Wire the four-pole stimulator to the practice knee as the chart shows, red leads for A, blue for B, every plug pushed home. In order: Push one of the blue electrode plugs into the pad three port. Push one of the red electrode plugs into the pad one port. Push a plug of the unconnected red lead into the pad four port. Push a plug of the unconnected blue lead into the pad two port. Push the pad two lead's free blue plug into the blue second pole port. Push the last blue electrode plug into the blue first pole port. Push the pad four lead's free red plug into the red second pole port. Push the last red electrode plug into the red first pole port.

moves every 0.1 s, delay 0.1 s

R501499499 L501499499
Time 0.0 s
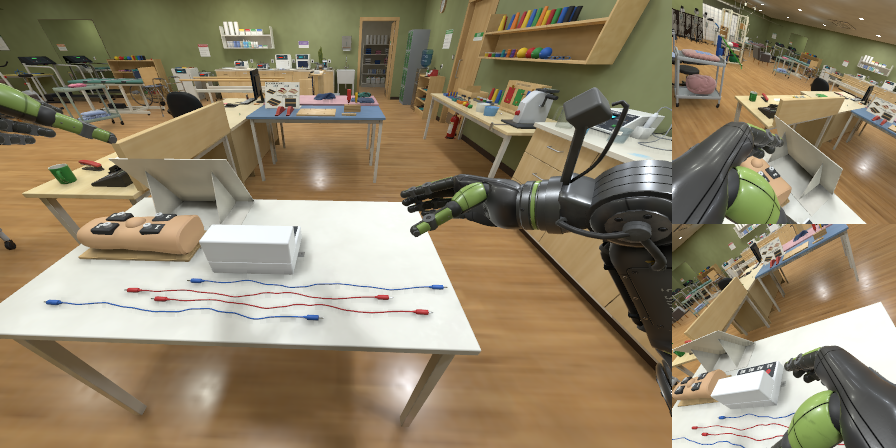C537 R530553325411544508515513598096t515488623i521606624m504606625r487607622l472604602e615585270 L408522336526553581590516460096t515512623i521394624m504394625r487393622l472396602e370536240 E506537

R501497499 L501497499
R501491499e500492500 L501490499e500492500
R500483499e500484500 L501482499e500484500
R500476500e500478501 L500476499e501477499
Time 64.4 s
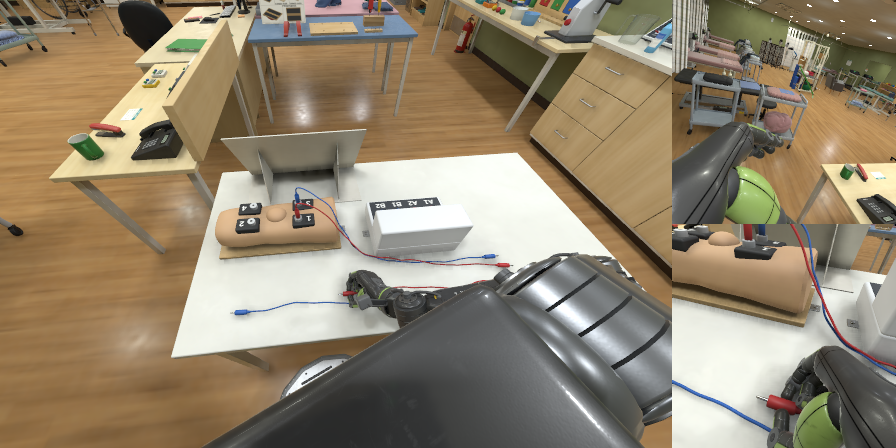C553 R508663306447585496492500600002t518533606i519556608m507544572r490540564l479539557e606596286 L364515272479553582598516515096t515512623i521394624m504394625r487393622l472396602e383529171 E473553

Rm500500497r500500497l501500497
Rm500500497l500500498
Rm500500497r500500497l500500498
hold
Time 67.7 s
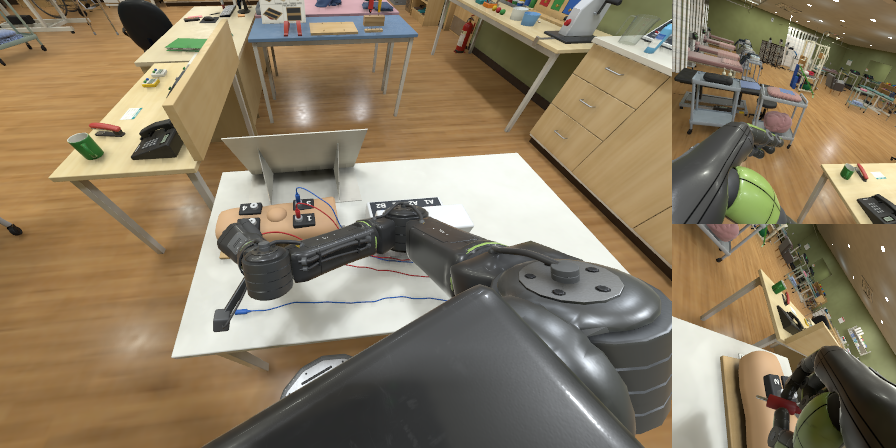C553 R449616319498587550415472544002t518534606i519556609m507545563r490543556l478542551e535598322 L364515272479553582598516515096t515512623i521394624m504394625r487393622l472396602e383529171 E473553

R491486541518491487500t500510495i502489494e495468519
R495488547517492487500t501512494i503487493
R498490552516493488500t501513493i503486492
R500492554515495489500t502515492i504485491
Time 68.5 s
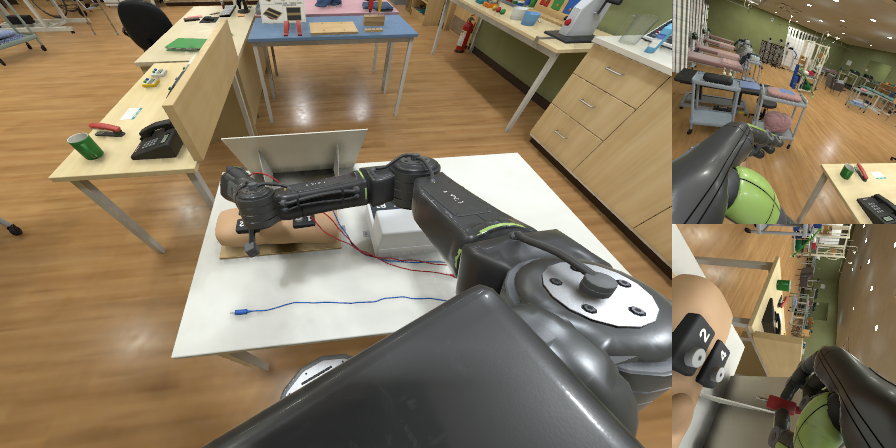C553 R446610364512553584402494519002t517534606i519556608m507545563r490543556l478542551e538578332 L364515272479553582598516515096t515512623i521394624m504394625r487393622l472396602e383529170 E473553

R503506528508497493500
R502506514506498495500
R502502505t501513493i503487492
Rt501508496i502491495m500500499l500500499
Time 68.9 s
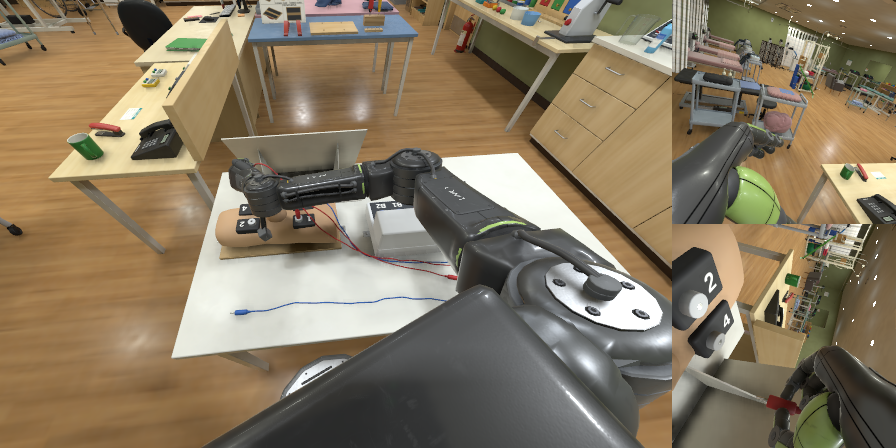C553 R446612372514544589401500516002t517534606i519556608m507545563r490543556l478542551e538577332 L364516272479553582598516515096t515512623i521394624m504394625r487393622l472396602e383529170 E473553

hold
hold
Rl501500500
hold
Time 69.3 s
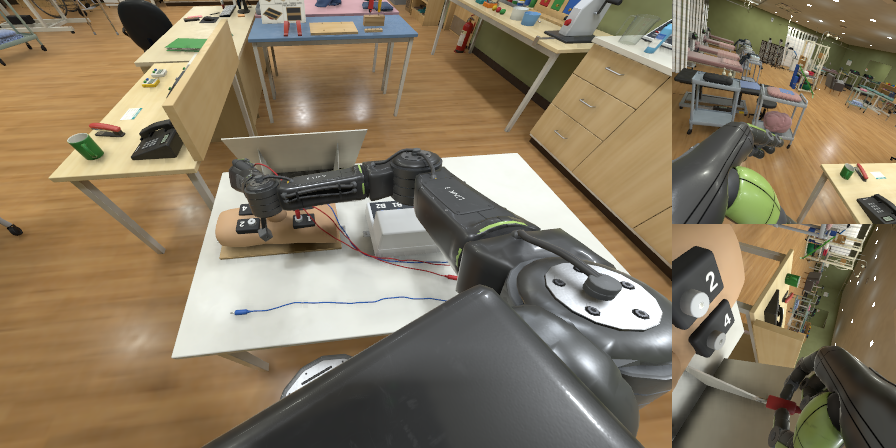C553 R446612372514544589401500516002t518534607i519556609m507545562r490543555l478542550e539577333 L364516272479553582598516515096t515512623i521394624m504394625r487393622l472396602e383529171 E473553

R502498499
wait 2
R501499499
hold
R500500498
R496506495
R491512492501500501500
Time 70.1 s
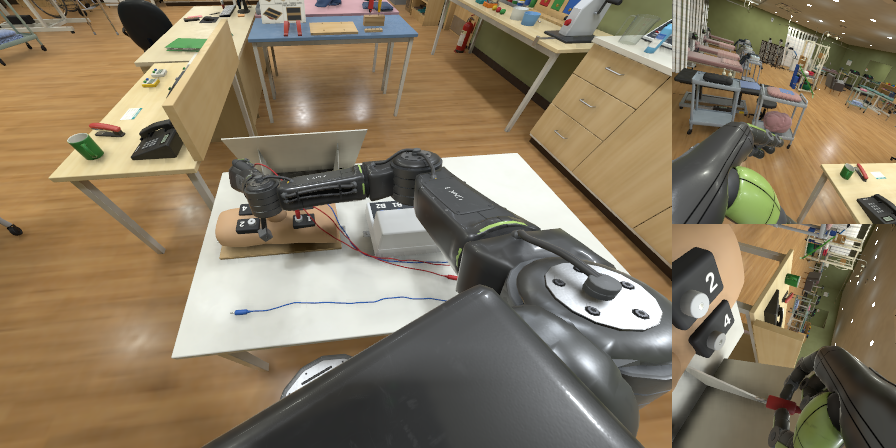C553 R446612372514544588401500516002t518534607i519556609m507545562r490543555l478542550e538577332 L364516272479553582598516515096t515512623i521394624m504394625r487393622l472396602e383529170 E473553

R488515490
R487515488501500501500
R488513489501500501500
R490513491501500502500
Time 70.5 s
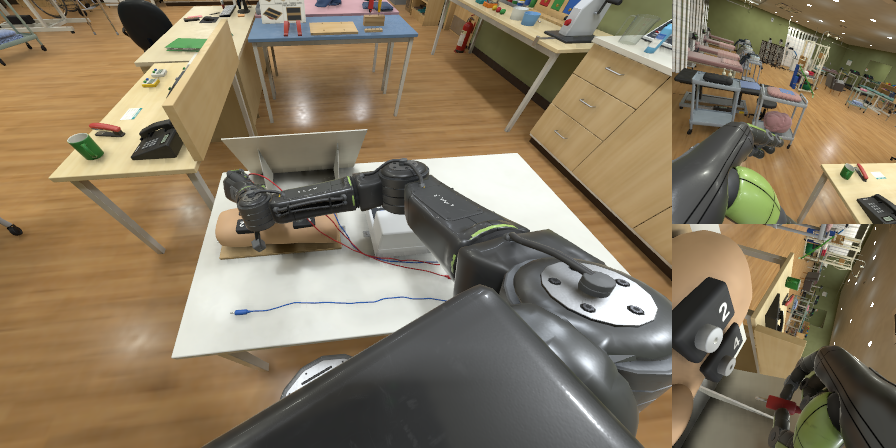C553 R441618368514544589401499516002t518534607i519556609m507545562r490543555l478542550e533582330 L364516272479553582598516515096t515512623i521394624m504394625r487393622l472396602e383529170 E473553

R494512494
R499511497501500501500e495504497
R502506500
R502501500
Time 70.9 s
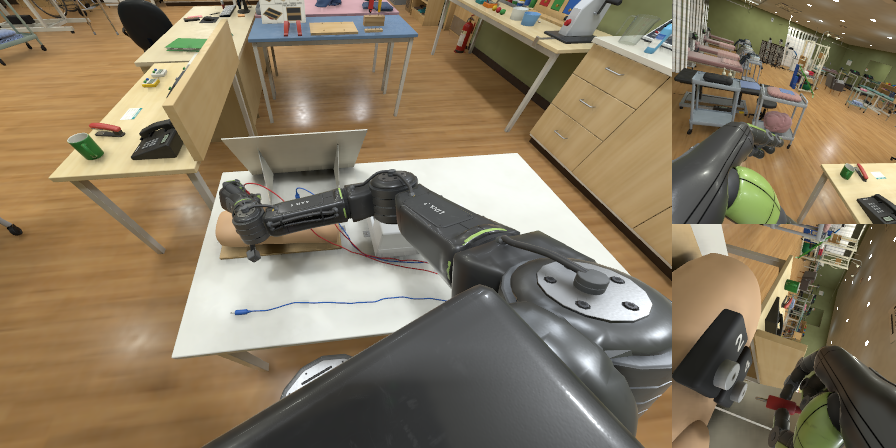C553 R438624365513542590401497516002t518534607i519556609m507545562r490543555l478542550e530585328 L364516272479553582598516515096t515512623i521394624m504394625r487393622l472396602e383529171 E473553

hold
hold
R500501500
R500503501
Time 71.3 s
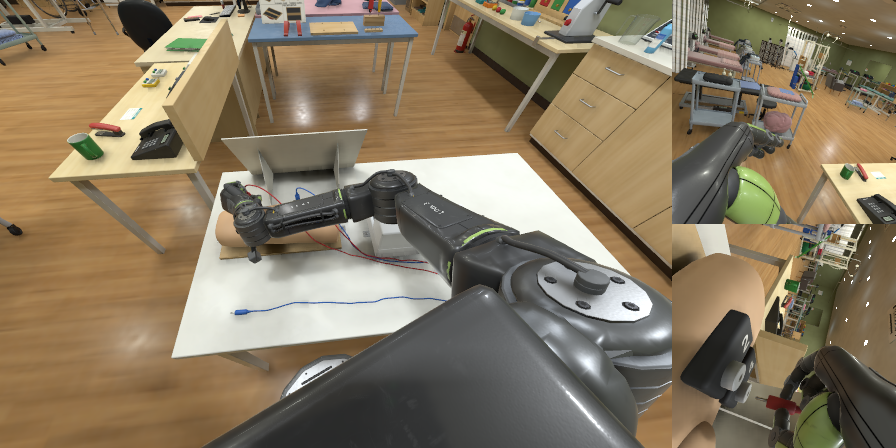C553 R438624365513542590401497516002t518534607i519556609m507545562r490543555l478542550e529586327 L364516272479553582598516515096t515512623i521394624m504394625r487393622l472396602e383529171 E473553

R500503500
R501503500
R501503500
R502503500
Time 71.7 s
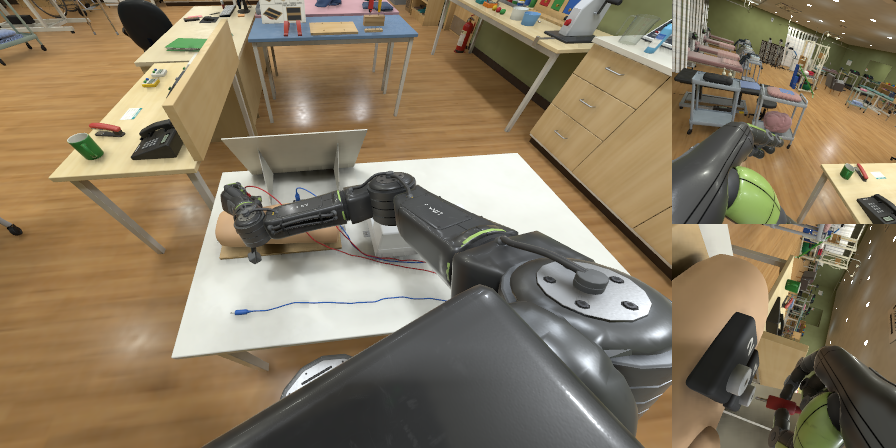C553 R438626366513542590401497516002t518534607i519556609m507545562r490543555l478542550e529586327 L364516272479553582598516515096t515512623i521394624m504394625r487393622l472396602e383529171 E473553

R501502499
R501502499
hold
hold
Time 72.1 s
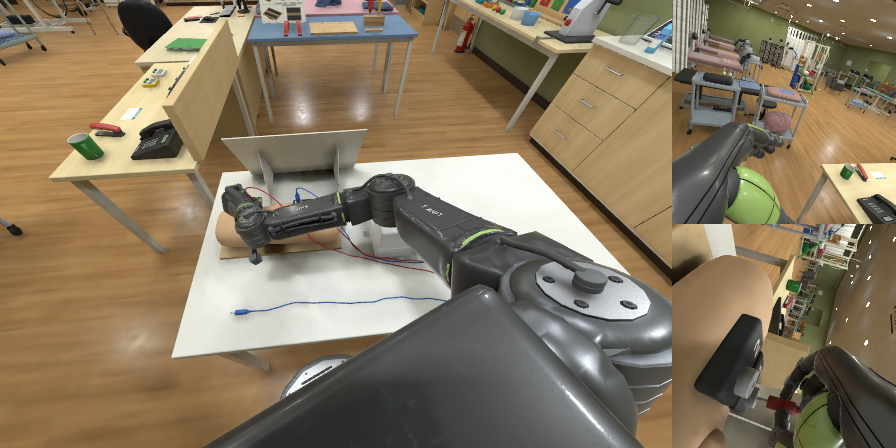C553 R437627366513542590401497516002t517534607i519556609m507545562r490543555l478542550e529587327 L364516272479553582598516515096t515512623i521394624m504394625r487393622l472396602e383529171 E473553

hold
R503500500t502511494i501489493m500500501l500500501
R504501501t502512494i501488493
R504503501t503514492i503486491
